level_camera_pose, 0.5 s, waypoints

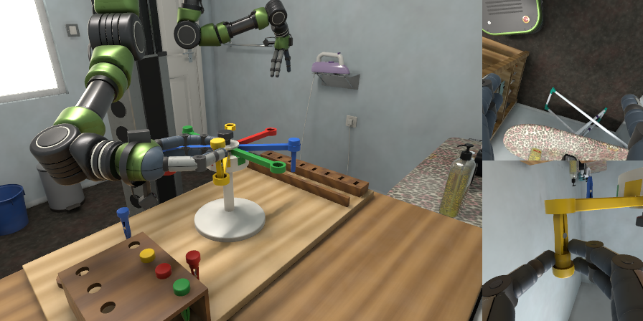R -49 191 473, 91 6 40, -40 4 91, 14, tips 0 -15 146, 12 14 147, -12 17 147. L 169 189 1354, 0 100 0, 51 0 86, 126, tips 0 75 145, 12 -74 147, -12 -74 147. Base. Camera 449, -1 41 91, 100 3 0
R488548368591506540460504591014t500500500i500500500m500500500 L542547589500600500551500586126t500500500i500500500m500500500 B500500500

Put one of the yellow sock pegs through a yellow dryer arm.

R488552368591506540460504591000t500508497i500493497m500491497
